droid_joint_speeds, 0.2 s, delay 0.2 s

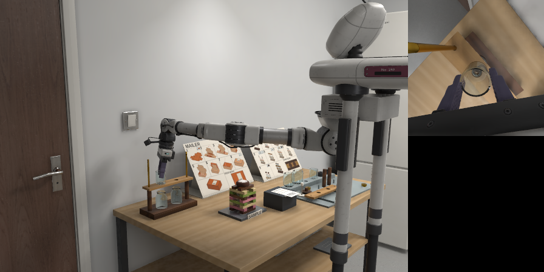R joints -44 94 94 44 94 84 120, 905 300 963, 10 17 -98, 86 -51 0, 45. Torso joints 680. Base. Camera -399 1339 1419, 69 -70 -17, -71 -70 -1

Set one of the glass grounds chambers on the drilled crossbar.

[0.00, 0.00, 0.00, 0.00, 0.00, 0.00, 0.00, 0.48, 0.000, 0.000, 0.000, 0.00]
